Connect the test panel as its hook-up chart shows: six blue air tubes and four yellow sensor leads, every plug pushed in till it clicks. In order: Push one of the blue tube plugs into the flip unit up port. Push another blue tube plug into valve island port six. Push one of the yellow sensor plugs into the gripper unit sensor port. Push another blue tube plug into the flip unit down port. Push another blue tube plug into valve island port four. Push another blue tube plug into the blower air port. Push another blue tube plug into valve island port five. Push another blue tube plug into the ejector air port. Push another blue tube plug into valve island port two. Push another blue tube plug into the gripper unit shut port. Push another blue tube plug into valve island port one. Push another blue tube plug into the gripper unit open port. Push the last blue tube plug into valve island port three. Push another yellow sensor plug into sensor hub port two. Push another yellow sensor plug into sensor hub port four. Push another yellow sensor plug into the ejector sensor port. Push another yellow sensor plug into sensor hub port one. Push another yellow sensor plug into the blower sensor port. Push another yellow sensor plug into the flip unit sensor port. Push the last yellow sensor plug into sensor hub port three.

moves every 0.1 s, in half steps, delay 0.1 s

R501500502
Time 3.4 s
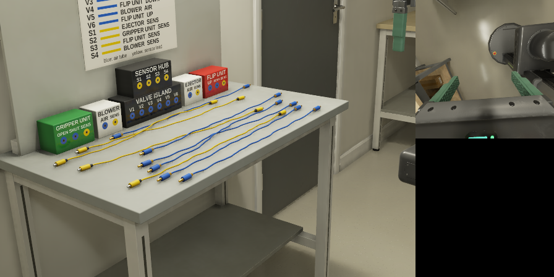C520 R599559532500600500574500567110e663485597

B503502500
B510508500
B519516500
B528523500
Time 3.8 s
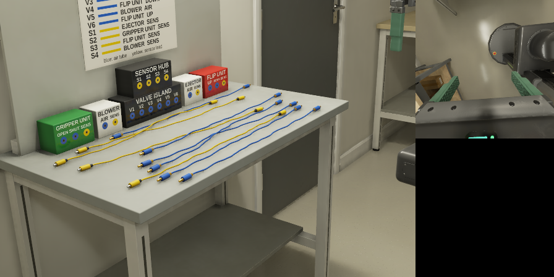C520 R596559532500600500574500567110e661485597

B536529500
R497500502 B543535500
B548539500
B550541500
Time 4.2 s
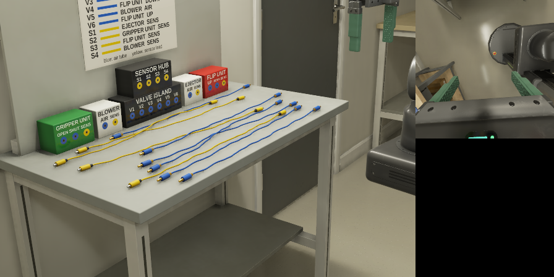C520 R575559536500600500574500567110e642485600

B550541500
B549540500
B547538500
B542534500
